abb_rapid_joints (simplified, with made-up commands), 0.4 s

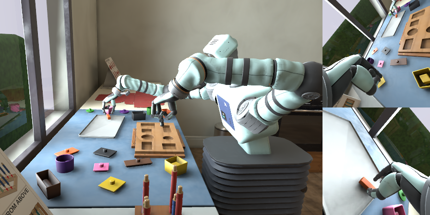R joints 78 55 -33 66 90 -82 25, 735 -294 838, 0 1 -100, 95 31 0, 14, tips 13 21 104, 13 57 105, 6 36 62. L joints 53 129 -24 114 150 -61 3, 475 353 1002, 0 0 -100, -87 50 0, 0, tips 18 -37 68, 15 -40 105, 5 -37 63. Torso joints 105. Base. Camera 536 1065 1247, -7 -96 -26, -100 6 5
T_ROB_R: MoveAbsJ [78.3,54.5,-32.7,65.9,89.6,-81.5,25.3], v10, fine, tool0;
T_ROB_R: g_MoveTo 13.5;
T_ROB_R: Set_thumb [13.0,20.7,103.7];
T_ROB_R: Set_index [12.7,57.3,104.8];
T_ROB_R: Set_middle [5.5,36.4,61.5];
T_ROB_L: MoveAbsJ [52.9,128.7,-24.3,114.0,150.2,-60.6,3.3], v10, fine, tool0;
T_ROB_L: g_MoveTo 0.0;
T_ROB_L: Set_thumb [17.8,-36.7,67.5];
T_ROB_L: Set_index [14.7,-40.4,104.7];
T_ROB_L: Set_middle [5.2,-36.9,62.8];
Set_torso [105.1];
Set_base [0.0,0.0,0.0];

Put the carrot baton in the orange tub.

T_ROB_R: MoveAbsJ [76.6,53.9,-32.8,65.9,88.2,-79.3,24.3], v50, fine, tool0;
T_ROB_R: g_MoveTo 12.8;
T_ROB_R: Set_thumb [13.0,20.1,103.9];
T_ROB_R: Set_index [12.9,58.0,105.1];
T_ROB_R: Set_middle [5.6,36.3,62.6];
T_ROB_L: Set_thumb [17.8,-36.8,67.6];
T_ROB_L: Set_index [13.9,-40.0,105.0];
T_ROB_L: Set_middle [5.2,-36.9,62.7];
Set_base [0.0,-0.1,0.0];
